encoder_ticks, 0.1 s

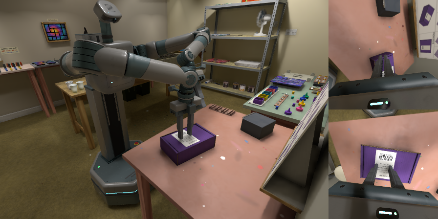R joints 104 15 -114 79 -72 73 75, 685 -62 89, 1 0 -100, 28 96 0, 40. L joints 108 36 -110 119 -117 62 -15, 663 112 158, 55 -16 -82, 78 -23 58, 6. Torso joints 613. Base. Camera 1041 -569 524, -61 65 -45, 74 67 -3
3233,2220,746,2948,1223,2877,2900,40,3281,2460,793,3397,721,2752,1883,6,613,0,0,2048

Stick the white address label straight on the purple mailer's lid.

3222,2220,742,2955,1215,2866,2907,40,3308,2489,791,3337,846,2748,1750,8,613,0,0,2048
